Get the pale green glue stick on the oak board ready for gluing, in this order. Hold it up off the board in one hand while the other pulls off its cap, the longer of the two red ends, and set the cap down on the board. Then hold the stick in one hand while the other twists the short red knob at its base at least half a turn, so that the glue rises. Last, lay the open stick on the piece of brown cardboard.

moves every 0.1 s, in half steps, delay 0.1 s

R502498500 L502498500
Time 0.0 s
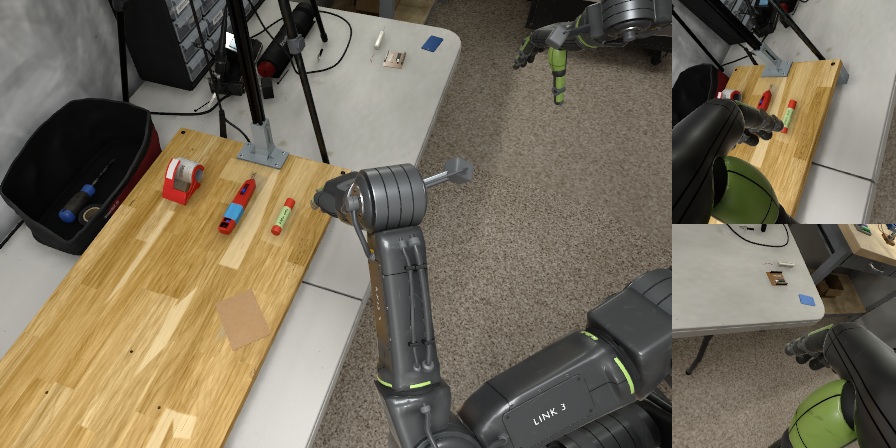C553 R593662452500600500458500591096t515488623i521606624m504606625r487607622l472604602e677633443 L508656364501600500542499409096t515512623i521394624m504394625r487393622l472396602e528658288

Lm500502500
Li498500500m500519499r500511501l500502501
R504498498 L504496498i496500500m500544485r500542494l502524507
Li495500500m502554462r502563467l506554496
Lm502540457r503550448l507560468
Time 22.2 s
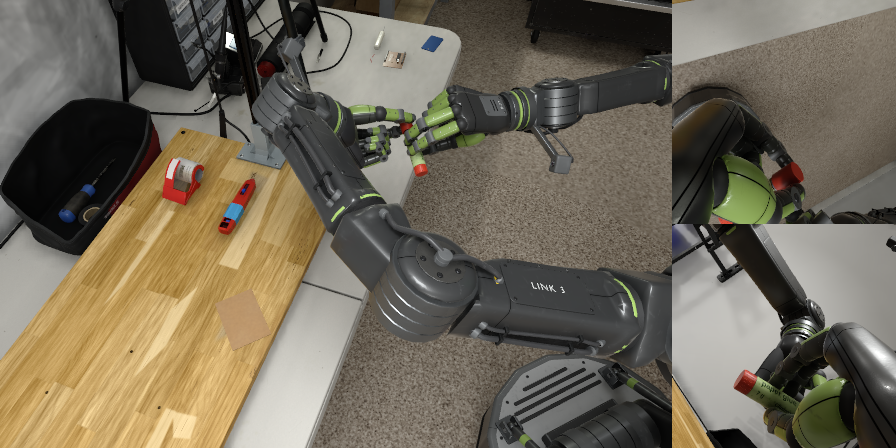C553 R530644393415553494453420462013t515533624i523561625m506561625r490543556l478542550e653648433 L526643403596512525518405476006t516468623i516439624m507455563r490457556l478458551e524619319

L502496502
L502496502
L502496502
L502496504
L502496506e499510510
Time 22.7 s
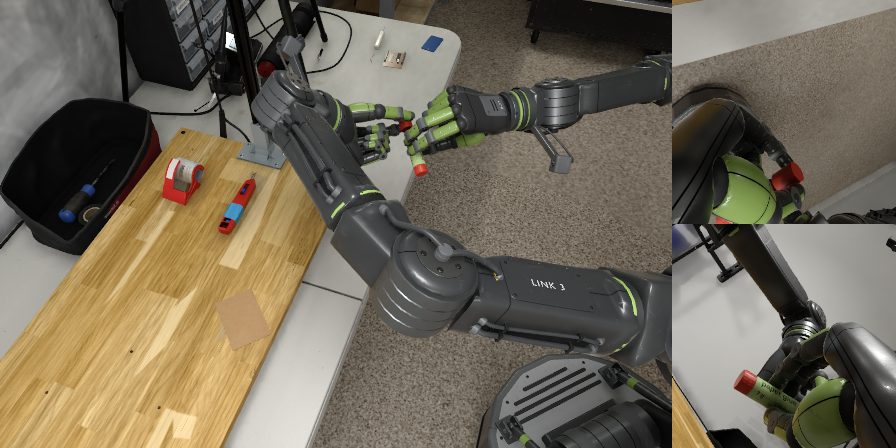C553 R530644393415553494453420462013t515533624i523561625m506561625r490543556l478542550e653648433 L525643404596512525518405476006t516468623i516439624m507455563r490457556l478458551e524618320

L502494508e499512512
L497494512e499506520
L493494518500500504500
L485506517501502510500
R504498502 L476518507501506520500
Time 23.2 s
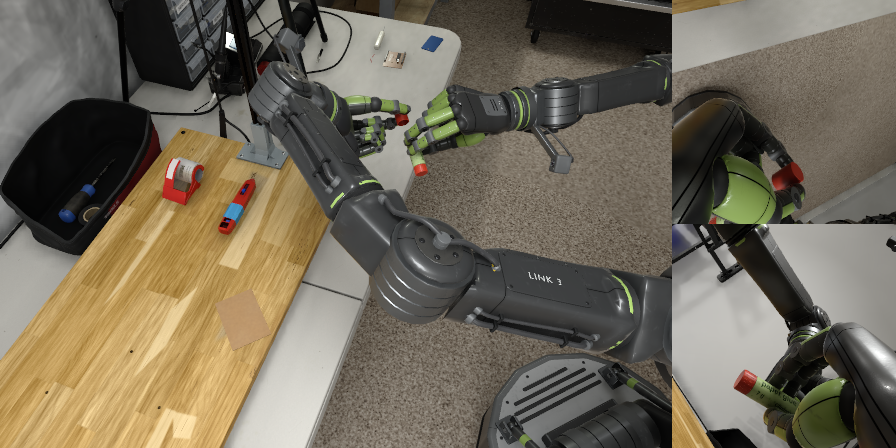C553 R530644393415553494453420462013t515533624i523561625m506561625r490543556l478542550e653647433 L524643408596514525520405476006t516468623i516439624m507455563r490457556l478458551e524619324

R502498502498500500500 L466530496499508528500
R502500502 L459540488500508534500
R502500502496502498500 L457546484500508536500
R504500504496504498500 L457548484500508538500
R504498504496502500500 L457546484500510538500
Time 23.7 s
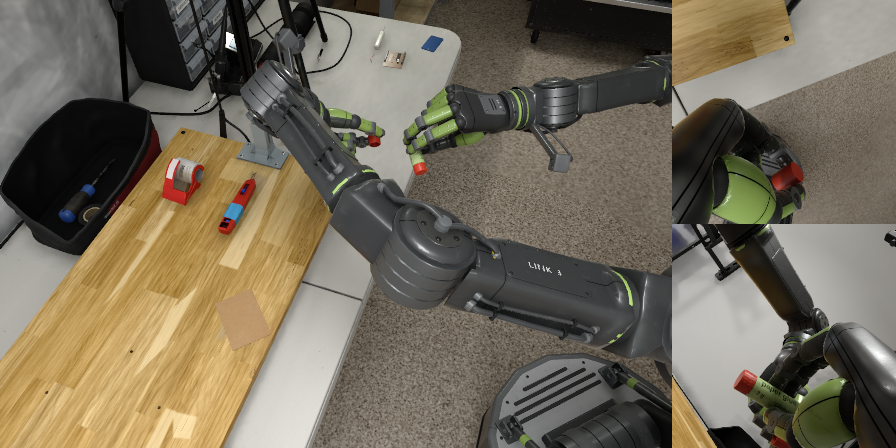C553 R530645394416554493452420465013t515533624i523561625m506561625r490543556l478542550e653648433 L512654406590540517543414473006t516468623i516439624m507455563r490457556l478458551e524618328

R504500506496502500500 L457546484498510538500
R502500508494502498500 L457548484498508538500
R502500506494502498500 L459548484500508538500
R502500504496502498500 L459548482500510538500
R502500504496504498500 L459548482498510538500
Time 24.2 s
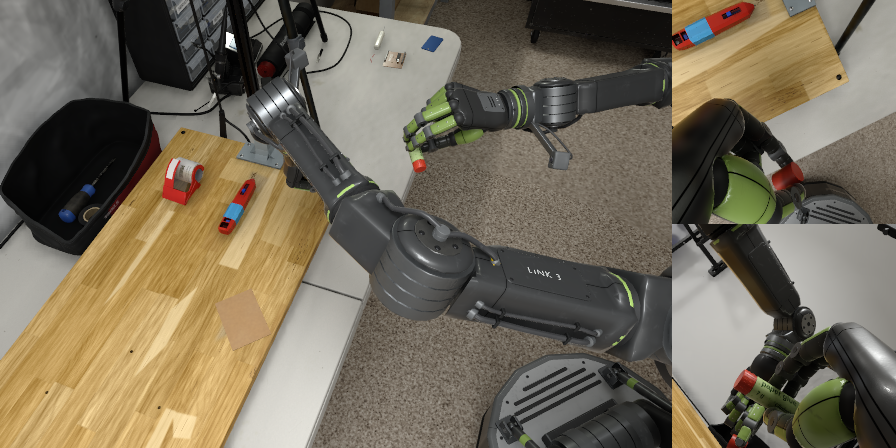C553 R530645395416554492450419470013t515533624i523561625m506561625r490543556l478542550e653650433 L498670401570571509569435468006t516467623i516439624m507455563r490457556l478458551e524619324

R502500504496504500500 L459548482498508538500
R504500504496502500500 L459548484500508538500e499504480
R504498504496502498500 L459550482500510538500
R504498506496502498500 L459548482500510540500
R502500506496502500500t501519493 L459550482500508540500
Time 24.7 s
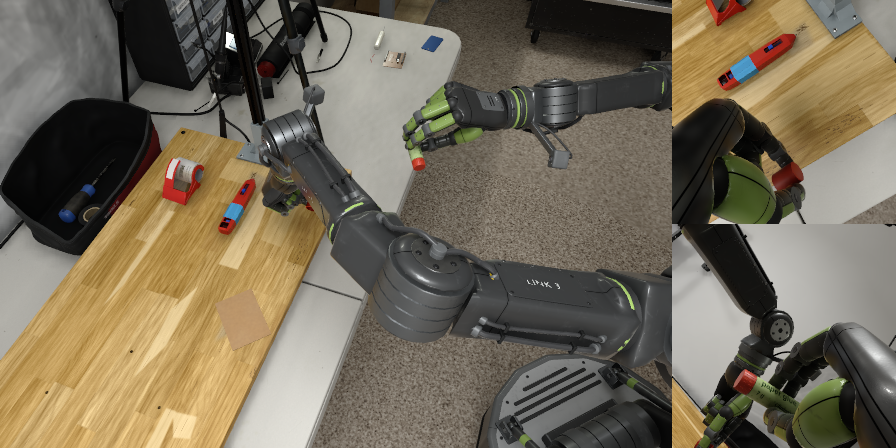C553 R530646397417555493449418474013t515533624i523561625m506561625r490543556l478542550e654652433 L487684397545589503583459461006t516467623i516439624m507455563r490457556l478458551e523620320

R502500506494502500500 L459550482500508538500
R502500504494502498500 L461552484498510538500
R502500504496502498500 L461552484498508536500
R504500504496502500500 L469550486500508532500
R504498504496502500500 L479546489499506528500
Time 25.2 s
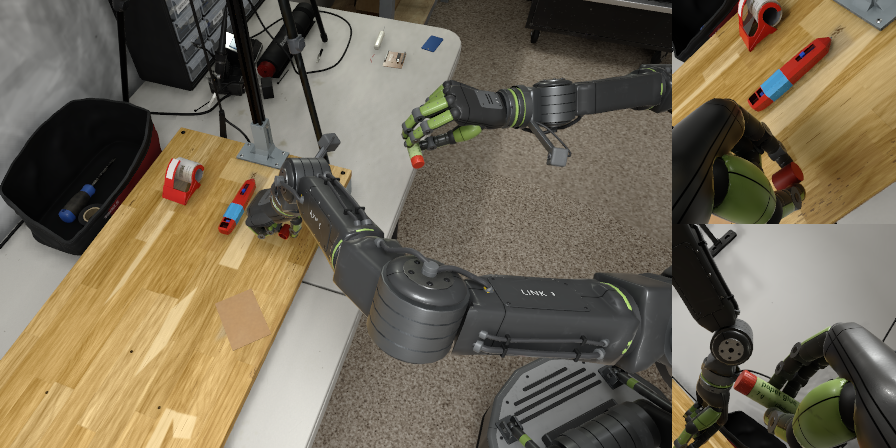C553 R530647398417555492447418478013t515533624i523561625m506561625r490543556l478542550e654653433 L474699393513599500588488454006t516467623i516439624m507455563r490457556l478458551e522624316

R502498504 L490536493501504520500
R502498504498502500500 L498524496501504512500
L502512498500502506500
L504502500t501484495
hold
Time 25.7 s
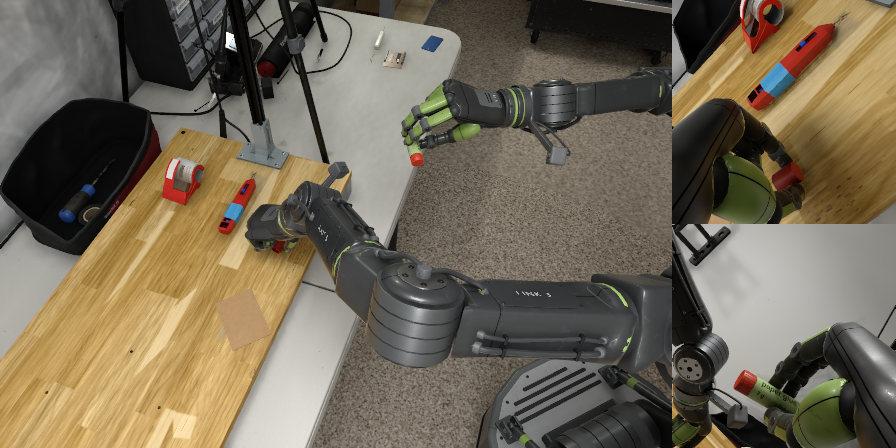C553 R530647399417555492447417481013t515533624i523561625m506561625r490543556l478542550e654655433 L471707392500600500587500451006t516467623i516439624m507455563r490457556l478458551e522626315

hold
L502498498
L502502498
L502506500
L502506500
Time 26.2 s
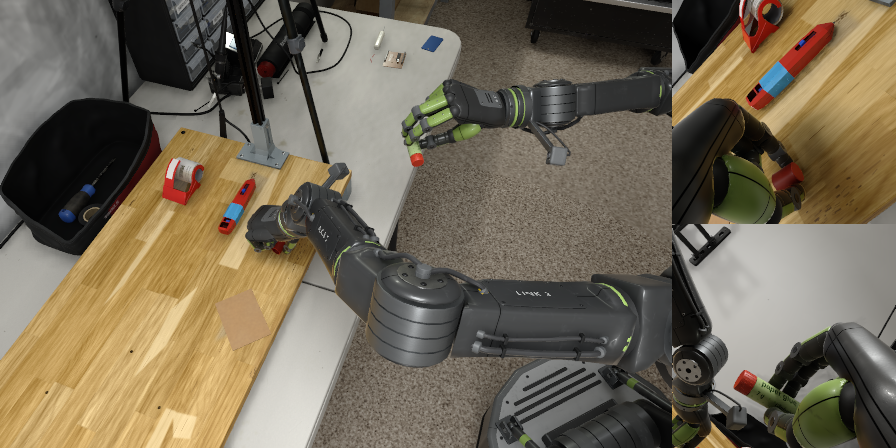C553 R530647399417555492447417481013t515533623i523561625m506561625r490543556l478542550e654655433 L471707391500600500587500451006t516468624i516439624m507455563r490457556l478458551e522626316

L502504500
L504504498
L504504498
L502506498
L502496498
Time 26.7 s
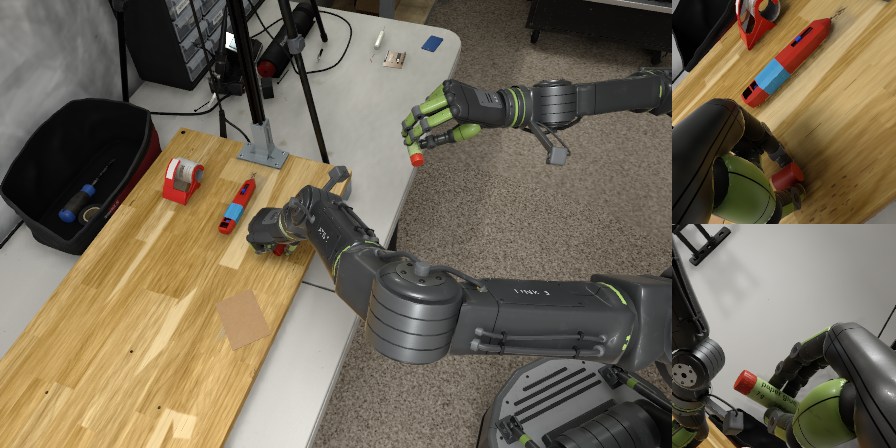C553 R530647399417555492447417481013t515533623i523561625m506561625r490543556l478542550e654655433 L471709392500600500587500451006t515468624i516439624m507455563r490457556l478458551e522627316

hold
hold
hold
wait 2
Lt502486496i502513496
Lt501495499i501505499
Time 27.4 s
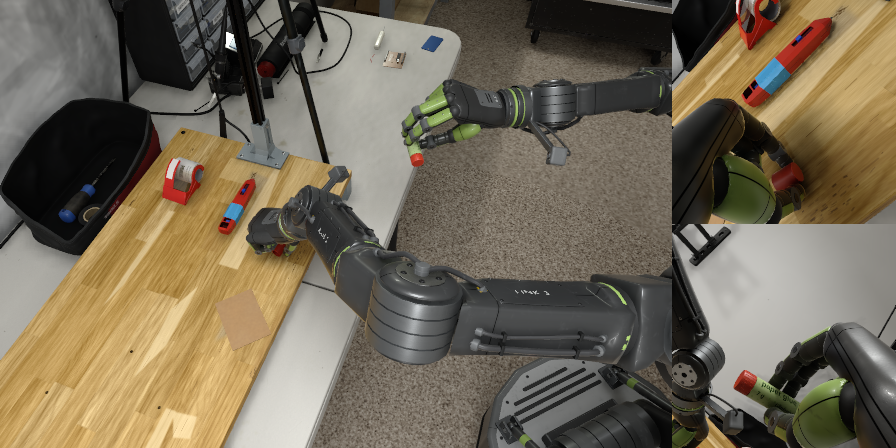C553 R530647399417555492447417481013t515533624i523561625m506561625r490543556l478542550e654655433 L471709391500600500587500451006t515468624i516439624m507455563r490457556l478458551e522627316

Lt500501500i500499500
Lt500503500i500497500
Lt500504500i500497500
hold
hold
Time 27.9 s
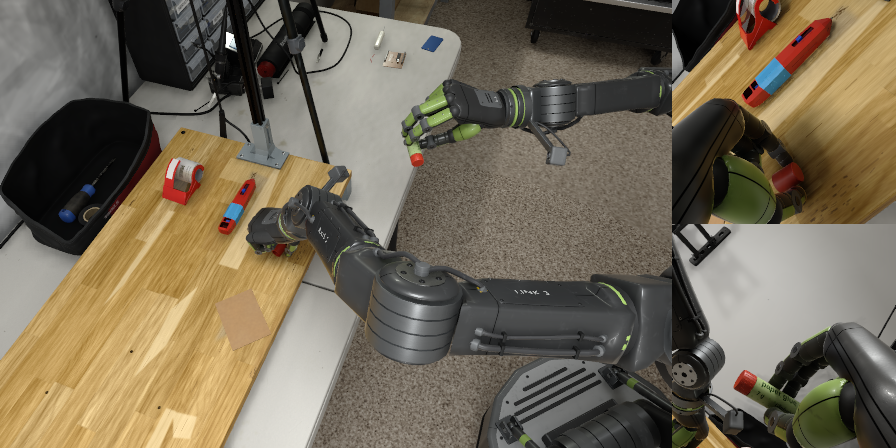C553 R530647399417555491447417481013t515533623i523561625m506561625r490543556l478542550e654655433 L471709391500600500587500451011t515471624i516435625m507455563r490457556l478458551e522627316

hold
Lt500505500i500497500m500500501r500500501l500500501
R502500504496502500500 L502492500502500500500t500513500i499487500m500501505r500503503l500501503
R503502510492504498500 L504482500506500498500i499487500m500502507r500502506l501503504
R503506520484508495500 L510466501510500493500t500509500m500502508r500500504l500501504
R504508530476512493500m500492497 L518452505514500491500m500500506r500500503l500501502
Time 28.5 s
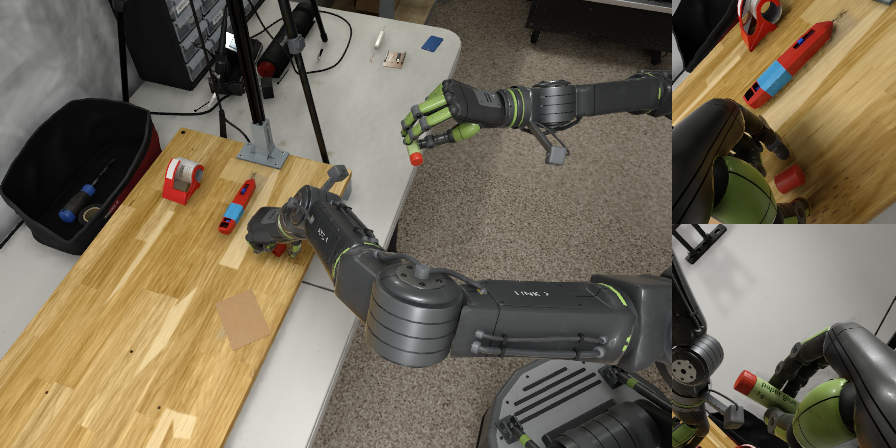C553 R530648401417555491446417486013t515533623i523561625m506561625r490543556l478542550e654657433 L472707392502600503587500451029t515483624i516423625m507456569r490459561l478460554e522627313

R502510538470516494500 L535438516518500491500i500498500r500500502l500500502
R502512540468516494500e500522496 L550430527519500489500m499500502r500500502
R502512540468516492500e502506500 L560426535519502489500r500500502l501500502
R502512542470516492500e502504500 L564424537517502489500m500500501r500500502
R502512540468516492500e500506498 L566422537517500489500r500500502l500500502
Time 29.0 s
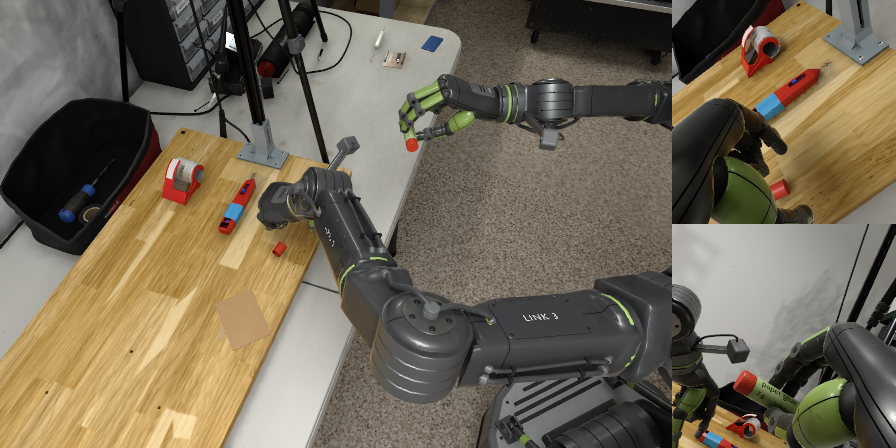C553 R530651410419558486441421514013t515533623i523561625m506562625r490543556l478542550e655662432 L481692398510598518587500450033t515486624i515420625m506457574r490459563l478461557e523627306

R502514540468518492500e500500500 L566424539517500487500l500500502
R500512540468518492500e498494500 L566424539519502487500r500501501
R500512540470516492500e498488502 L566424539519502489500r500501501
R502512540470516492500e498488502 L564424539519500489500
R502512540468516492500e498484502 L566426539517500487500
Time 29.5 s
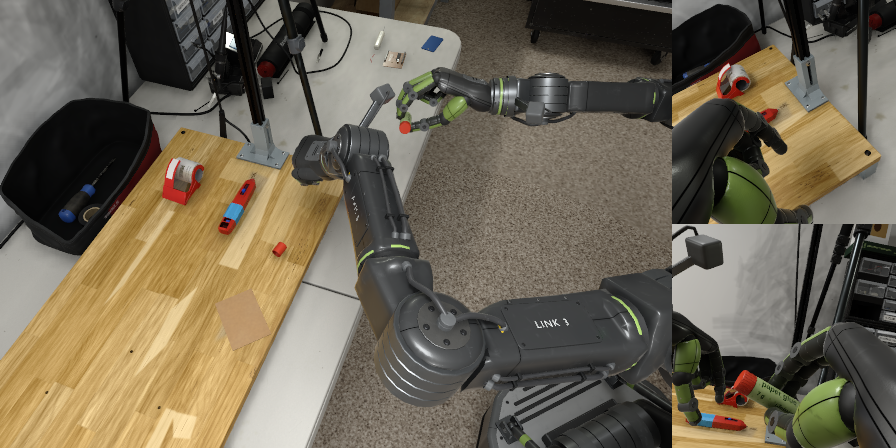C553 R530655421421559481440434545013t515533623i523561625m506562625r490543556l478542550e656661433 L499672409521592534587499450033t515486624i515420625m506456574r490460566l478461559e524623305

R502510540468516494500e496480502 L566424539517502487500
R502512540470516492500e496476502 L566426539519502489500
R502512538470516492500e496474502 L562434539519500489500
R502510534472514494500e496472502 L558446537517500489500
R503506526480512495500e494478500 L546472532514502491500
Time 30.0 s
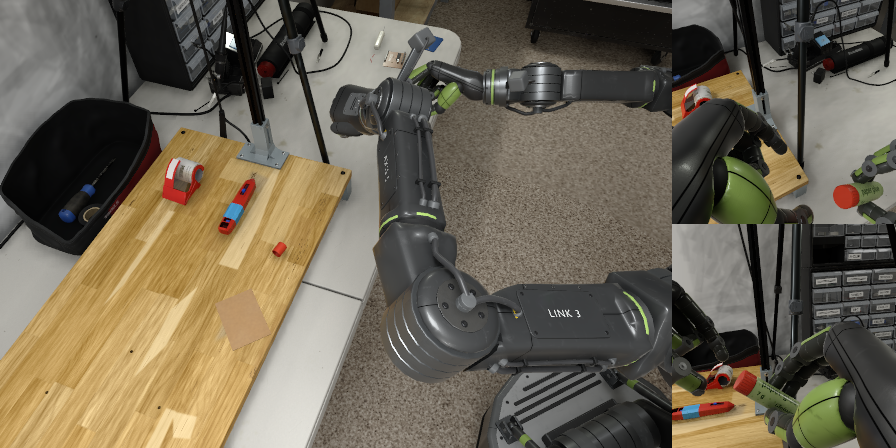C553 R529659432422558474445458572013t515533623i523561625m506562625r490543556l478542550e656655434 L517651421531581550586498450033t515486624i515420625m506456574r490460566l478461559e527614309

R503502518488508497500e496478500 L533494526512502493500
R502500508494504498500e498486500 L519508519510500495500
Re494496498 L511510511506500498500
hold
L506498500
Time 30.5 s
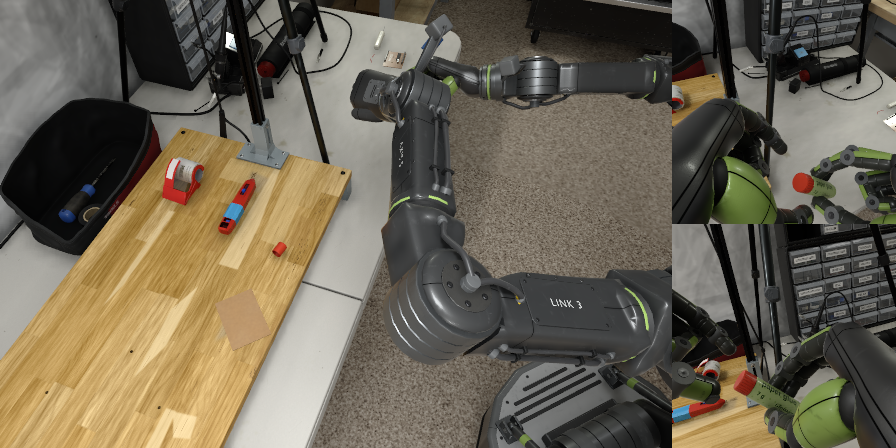C553 R530661436422557473448466579013t514533623i523561625m506562625r490543556l478542550e656652435 L523651427535575556586498449033t515486624i515420625m506456574r490460566l478461559e527614311

hold
hold
L504502502t500495500i500504500
L504506504502500500500t500498500i500502500
L508512508t500492500i500508500m500500499r500500499l501500499
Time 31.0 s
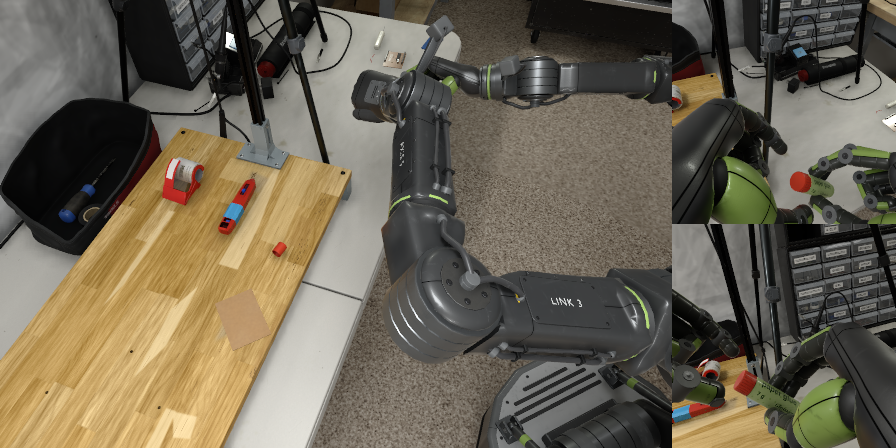C553 R530660436422557473448466578013t514533623i523561625m506562625r490543556l478542550e656652434 L524651427535575556586498449032t515485624i515421625m506456574r490460566l478461559e527614311

L511514509502498500500t500496500i500504500m499500500r500499500l501500500
L511512509i500504500r500499500
L508508506t500497500i500504500m500500501r500500501l500500501
hold
Lt500499500i500501500
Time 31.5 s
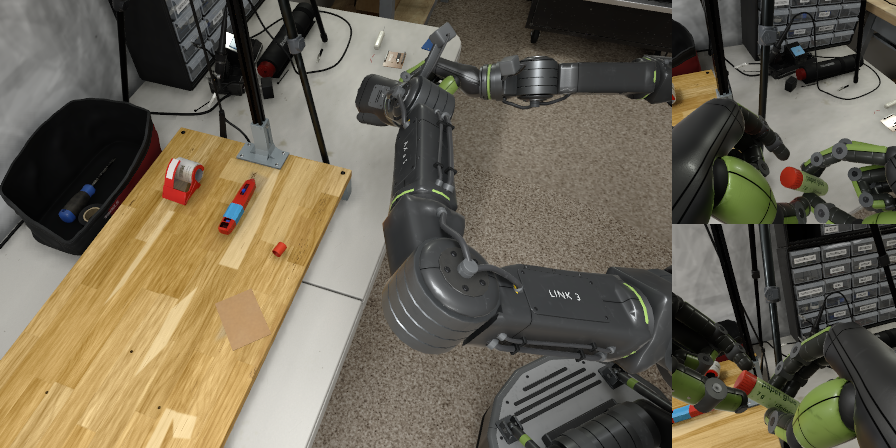C553 R530660436422557473448466578013t514533623i523561625m506562625r490543556l478542550e656652434 L525655430535574557586498450021t515479624i516429625m506456574r490460566l479461560e527613313

Lt500492499i500508499m500500498r500500498l500500498
Lt499499500i499500500m500500499r500500499l500501500
Lt500496499i500504499m500500499r500500499l500500499
Lt500498501i500503501m500500501r500500501l500500501
Li500503501
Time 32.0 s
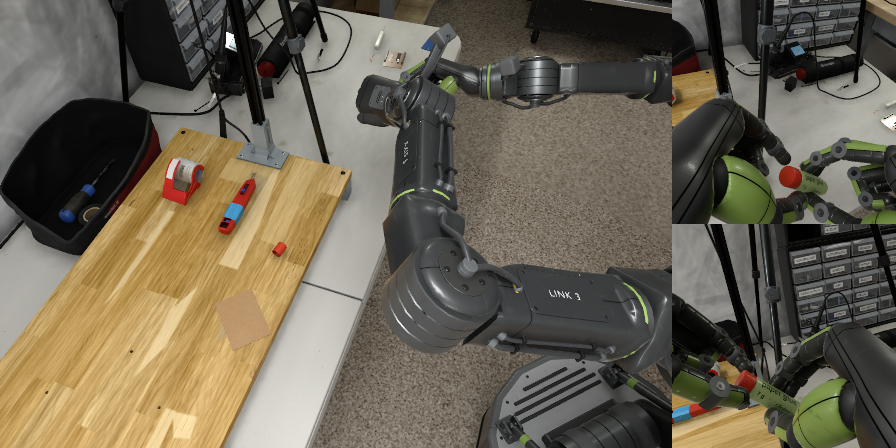C553 R530660436422557473448466578013t514533623i523561625m506562625r490543556l478542550e656652434 L525655430535574557586498450015t515474624i515432625m506456573r490460565l479461559e527613313

Lt500498501i500503501
Lt500496500i500506500
Lt499495500i500507500
Lt499495500i500505500
Lt500499500
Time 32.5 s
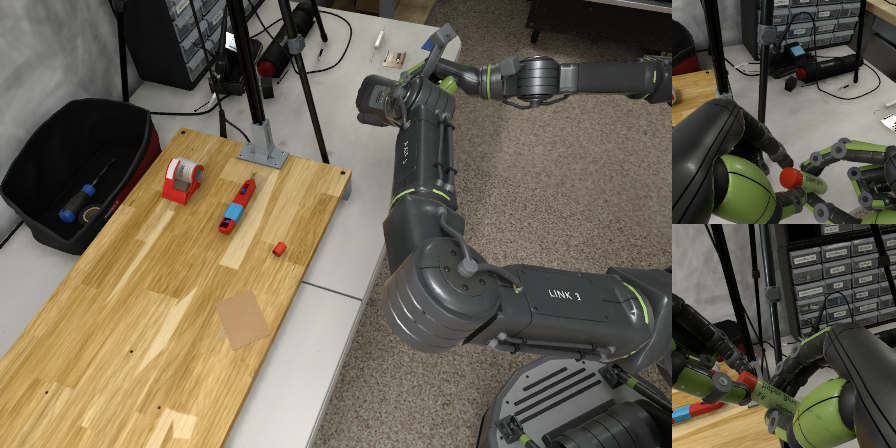C553 R530660436422557473448466578013t514533623i523561625m506562625r490543556l478542550e656652434 L525655430535574557586498450007t515469624i515439626m506457574r490460566l478461560e527613313

Rt503518494i500491497m499491496 Lt501496499i501507498r500500499l500500499
Lt501491497i502512496m500500497r500500497l501500497
Li502511496
Lm500500497r500500497l501499497
Lm500500497r500500497l501500497
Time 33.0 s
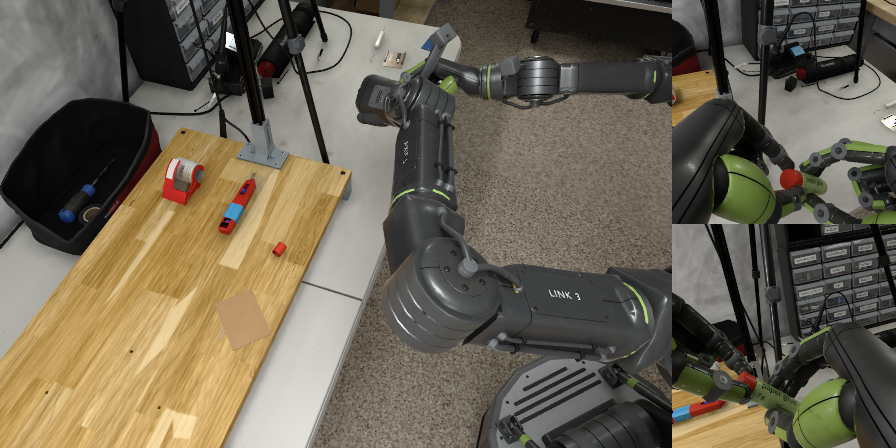C553 R530660436422557473448466578013t514533624i524560625m506562625r490543556l478542550e656652434 L525655430535574557586498450005t515469624i516441626m506456571r490460563l479461557e527613313

Lm500500497r500500497l500500498
Rt504519493 Li501509497m500500497r500500497l500500498
hold
Lm500500497r500499497l500499498
hold
hold
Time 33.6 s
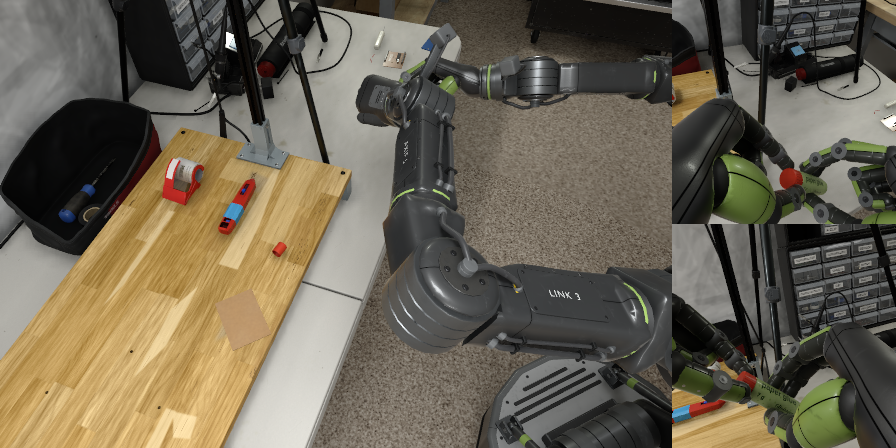C553 R530660436422557473448466578013t515533624i524560625m506562625r490543556l478542550e656652435 L525655430535574557586498450005t515468624i516440626m507456566r490459558l479460552e527613313

Lm500500497r499499498l500499499
hold
hold
Lm500499499r500498499l500499499
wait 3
Lt501496499i501504499m500500501r500501501l500500501
Lt500504500i500496500m500500502r500501502l500501502
Lt500505500i500496500m500501503r500501502
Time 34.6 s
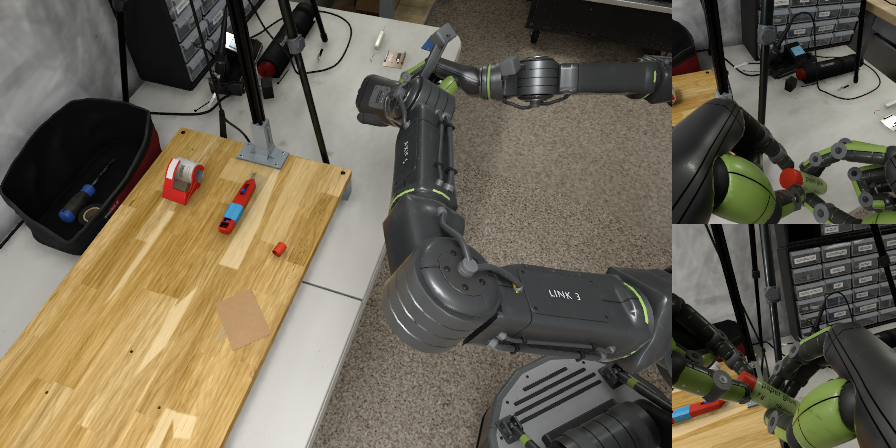C553 R530660436422557473448466578013t515533624i524561625m506562625r490543556l478542550e656652435 L525655430535574557586498450006t515469624i516439626m507455563r490457556l478458551e527613313

Lr500500502l501501502
Lt501502500m500500502r500500502
Li499499500m500500502r500500502l501500502
Lt501499500i499501500m500500502
Lt501495499i500505499r500500501
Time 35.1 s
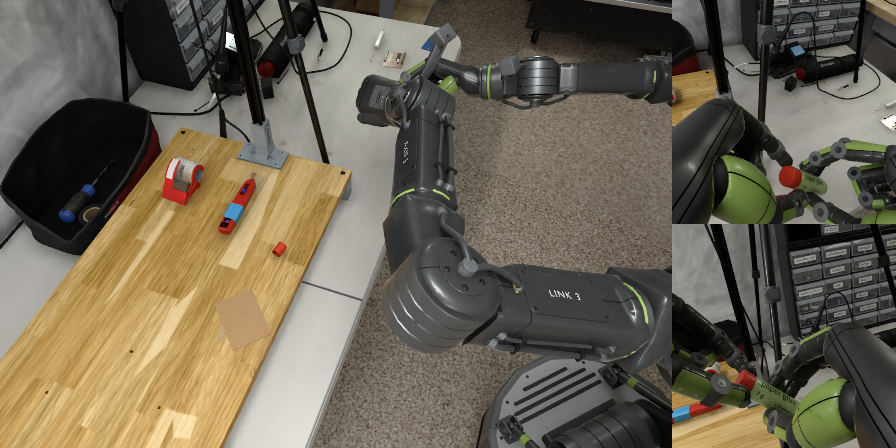C553 R530660436422557473448466578013t515533624i524561625m506562625r490543556l478542550e656652434 L525655430535574557586498449012t516473624i515435626m507456567r490458560l479459554e527613313

Lt501490498i502511498m500500501
Lt500487498i502513498m500500501r500500501
Lt498490498i502512497l500500501
Lt497491498
Li502512496m500500501
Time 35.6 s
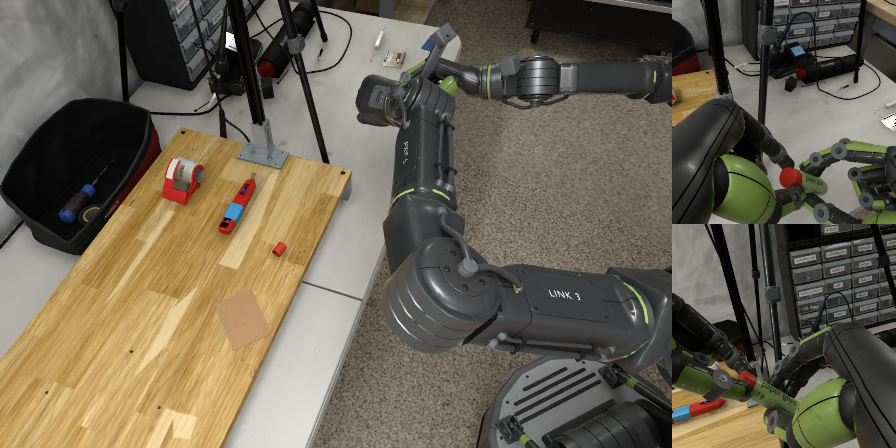C553 R530660436422557473448466578013t515533624i524561625m506562625r490543556l478542550e656652435 L525655430535574557586498450005t515467624i516440626m507456568r490458561l478459555e527613313

Lt497490497i503512496
Lt497489498i504512497
Lt498488498i505512497
Lt499487498i503513496
Rt504519493i498490496 Li501513496
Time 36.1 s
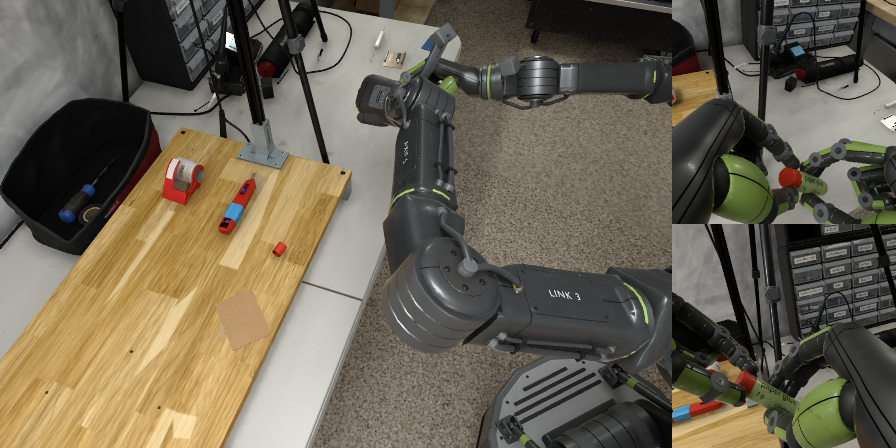C553 R530660436422557473448466578013t515533624i524561625m506562625r490543556l478542550e656652435 L525655430535574557586498450002t508466624i522442626m507456569r490458561l478459556e527613313

Lt502488498
Lt497499500i502502500
Lt496502500i505499500r500501501
Lt496503500i504498499
Lt500505500i500496499
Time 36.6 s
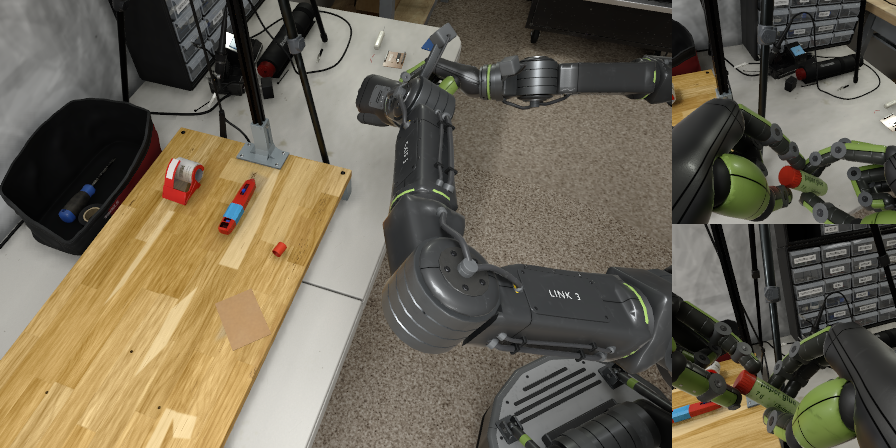C553 R530660436422557473448466578013t516533624i524561625m506561625r490543556l478542550e656652434 L525655430535574557586498450000t502465624i528443626m507456569r490459562l478459556e527613313

Lt507507500i494493500
Lt513507500i489493500
Lt513505500i489496500
Lt508499500i493502500
Lt503493499i498508499
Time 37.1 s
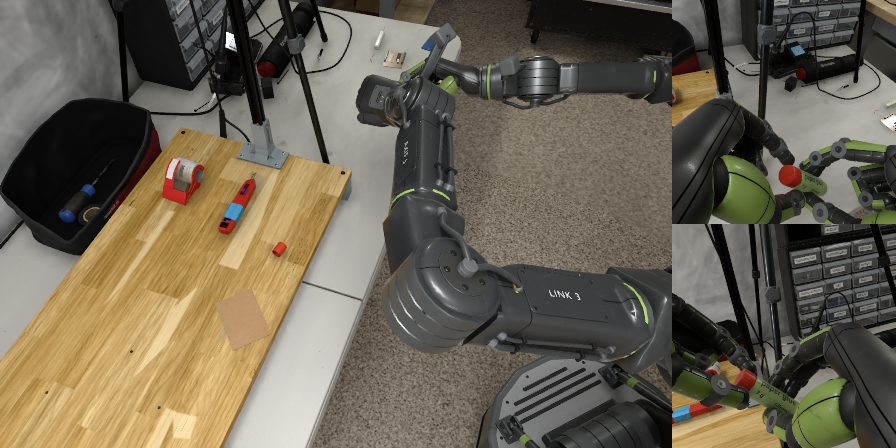C553 R530660436422557473448466578013t516533624i524561625m506561625r490543556l478542550e656652434 L525655430535574557586498450011t516472624i516436626m507456569r490459562l478459556e527613313

Lt501488498i501513498
Lt498489497i502513497
Lt498491498
Lt497491498
Lt498490497i503512496
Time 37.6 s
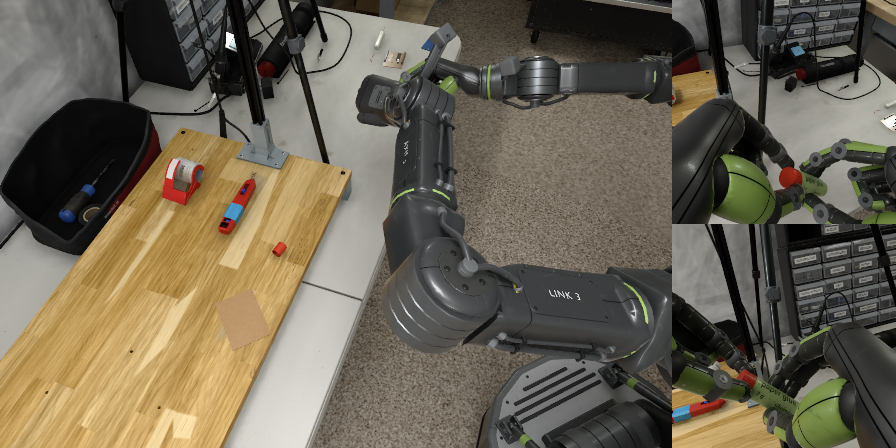C553 R530660436422557473448466578013t516533624i524561624m506561625r490543556l478542550e656652435 L525655430535574557586498450005t515467624i516439626m507456569r490459562l478459556e527613313

Lt497489497i504512496
Li504513496
Lt498488498i503513497
Lt500488499i502513497
Lt501488498
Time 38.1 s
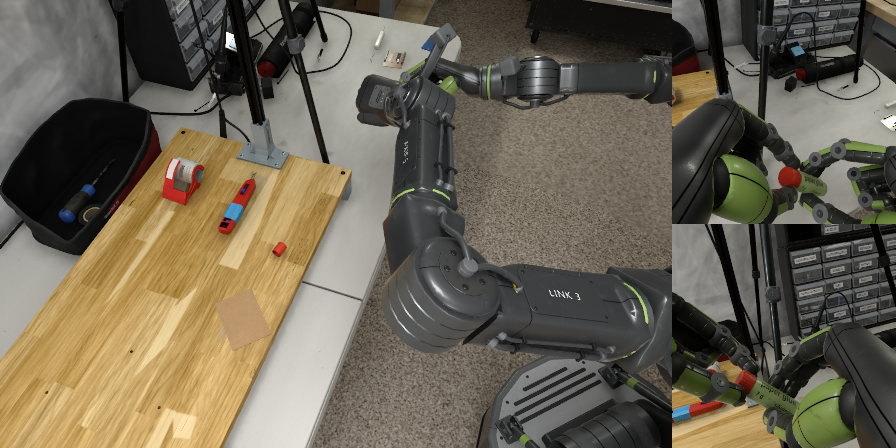C553 R530660436422557473448466578013t516533624i524561624m506561625r490543556l478542550e656652434 L525655430535574557586498450001t508465624i523442626m507456569r490459562l478459556e527613313

Rt502519494i498490497m500492497 Lt497498500i502503499
Lt496501500i503500499
Lt496503500i505498499
Lt499504500i502497500
Lt504506500i496494500
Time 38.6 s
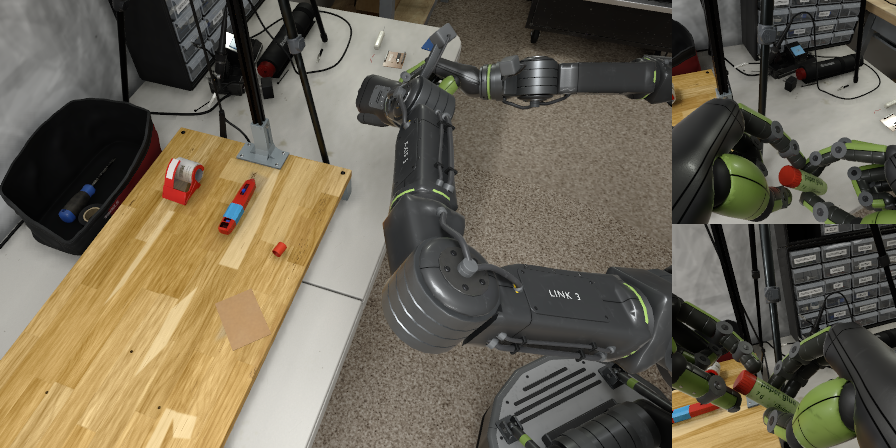C553 R530660436422557473448466578013t515533624i524561625m506562625r490543556l478542550e656652434 L525655430535574557586498450002t502466624i529442626m507456569r490459562l478459556e527613313

Lt511507500i490494500
Lt513505500i488495500
Lt510501500i492499500
Lt505495499i497505499
Lt501489498i500511498
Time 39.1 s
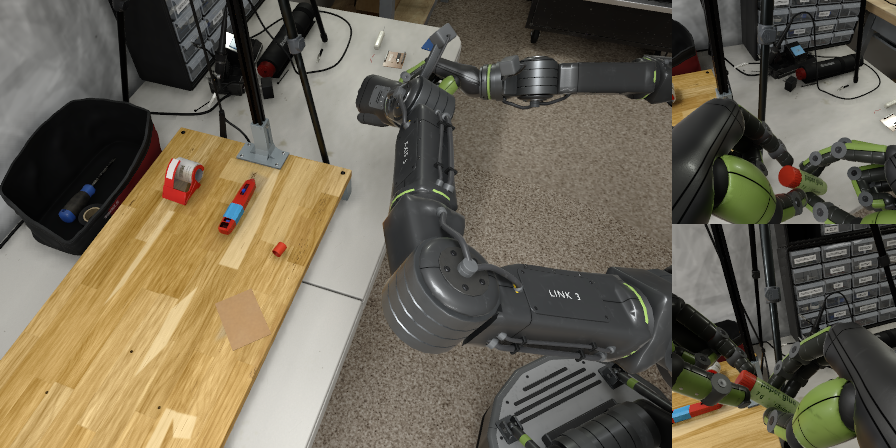C553 R530660436422557473448466578013t515533624i524561625m506562625r490543556l478542550e656652434 L525655430535574557586498450011t516471624i516436626m507456569r490459562l478459556e527613313

Lt500488498i501513498
Lt498491498
Lt498491498i502511497
Lt497491497i503512496
Lt497490497i504512496
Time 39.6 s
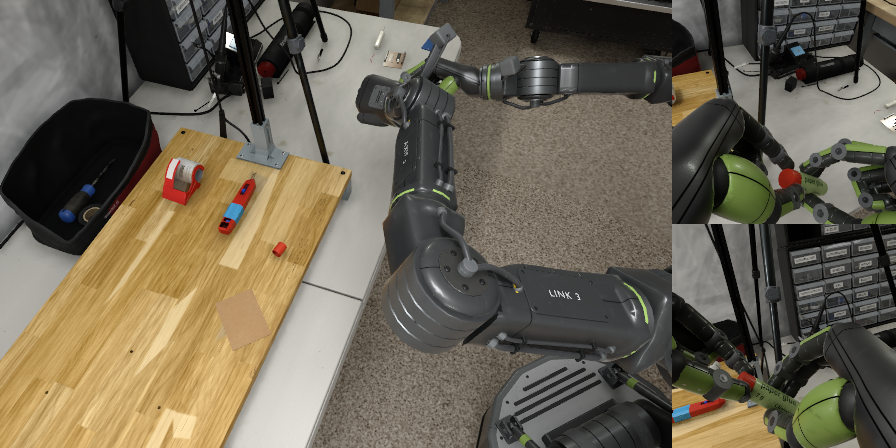C553 R530660436422557473448466578014t515533624i524560625m506562625r490543556l478542550e656652434 L525655430535574557586498450004t514467624i516440626m507456569r490459562l478459556e527613313

Lt497489497i504512496
Lt498488498i504512497
Lt499487498
Rt504520492i498490496 Li501512496
Lt502488498
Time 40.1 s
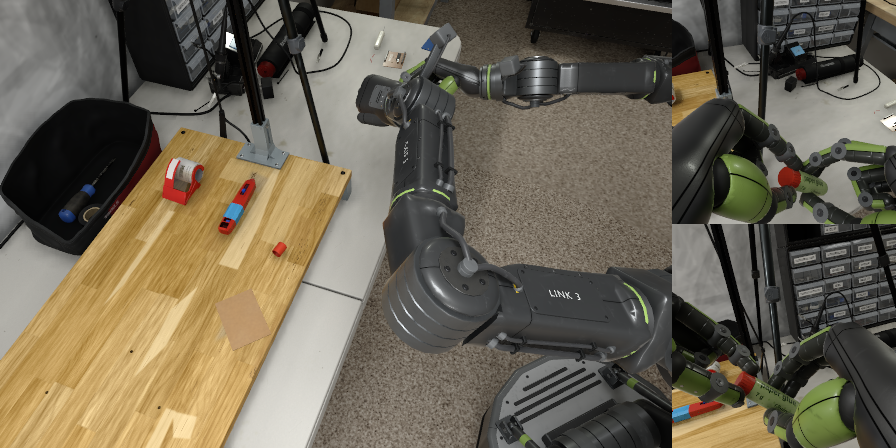C553 R530660436422557473448466578014t515533624i524561625m506561625r490543556l478542550e656652434 L525655430535574557586498450000t506464624i524443626m507456569r490459562l478459556e527613313

Lt497500500i503500500
Lt496503500i505498500
Lt497504500i504497500
Rt502519493i498489496 Lt501506500i498495500
Lt508507500i492493500
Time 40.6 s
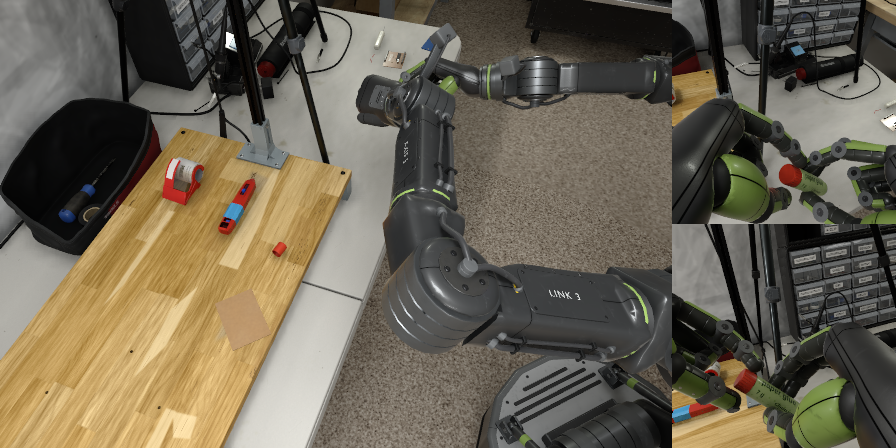C553 R530660436422557473448466578013t516533623i523561625m506561625r490543556l478542550e656652434 L525655430535574557586498450003t502466624i528442626m507456569r490459562l478459556e527613313

Lt513507500i488494500
Lt512503500i490497500
Lt507498500i494503500
Lt503491499i499509499
Lt501488498i501513497
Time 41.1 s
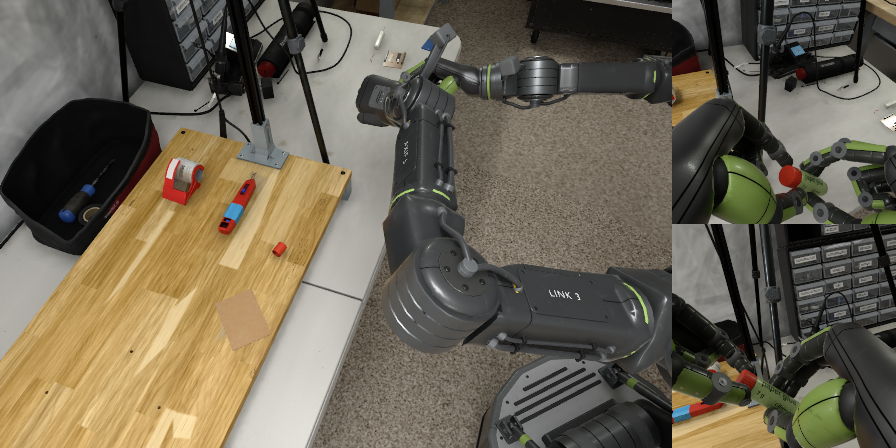C553 R530660436422557473448466578013t515533623i523561625m506562625r490543556l478542550e656652434 L525655430535574557586498450007t516469624i515438626m507456569r490459562l478459556e527613313

Lt498490498i502512497
hold
hold
Lt498491497i502512496
Li503512496
